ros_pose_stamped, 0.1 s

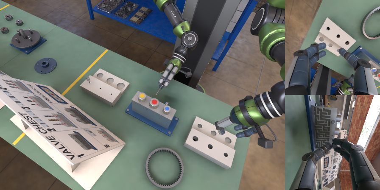R 427 -2 928, 100 2 7, -8 17 98, 2, tips 0 -9 146, 12 10 147, -12 9 147. L 527 266 1002, -1 3 -100, 51 -86 -3, 33, tips 0 25 146, 12 -24 147, -12 -24 147. Base. Camera 832 112 1490, -48 -24 -84, -50 87 4
right_pose: {position: {x: 0.4268, y: -0.0024, z: 0.9282}, orientation: {x: 0.431, y: 0.527, z: 0.477, w: 0.556}}
right_gripper: {position: 0.0016}
right_thumb: {thumb_x: 0.0000, thumb_y: -0.0090, thumb_z: 0.1457}
right_index: {index_x: 0.0115, index_y: 0.0099, index_z: 0.1470}
right_middle: {middle_x: -0.0115, middle_y: 0.0095, middle_z: 0.1471}
left_pose: {position: {x: 0.5269, y: 0.2657, z: 1.0021}, orientation: {x: -0.965, y: -0.263, z: 0.000, w: 0.017}}
left_gripper: {position: 0.0326}
left_thumb: {thumb_x: 0.0000, thumb_y: 0.0252, thumb_z: 0.1455}
left_index: {index_x: 0.0115, index_y: -0.0245, index_z: 0.1469}
left_middle: {middle_x: -0.0115, middle_y: -0.0244, middle_z: 0.1467}
base: {forward: 0.0000, left: 0.0000, turn_left: 0.000}

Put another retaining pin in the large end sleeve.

right_pose: {position: {x: 0.4429, y: -0.0033, z: 0.9277}, orientation: {x: 0.427, y: 0.525, z: 0.482, w: 0.557}}
right_gripper: {position: 0.0000}
right_thumb: {thumb_x: 0.0000, thumb_y: -0.0049, thumb_z: 0.1442}
right_index: {index_x: 0.0115, index_y: 0.0068, index_z: 0.1462}
right_middle: {middle_x: -0.0115, middle_y: 0.0064, middle_z: 0.1463}
left_pose: {position: {x: 0.5271, y: 0.2657, z: 1.0020}, orientation: {x: -0.965, y: -0.263, z: 0.000, w: 0.017}}
left_thumb: {thumb_x: 0.0000, thumb_y: 0.0258, thumb_z: 0.1456}
left_index: {index_x: 0.0115, index_y: -0.0246, index_z: 0.1468}
left_middle: {middle_x: -0.0115, middle_y: -0.0245, middle_z: 0.1467}
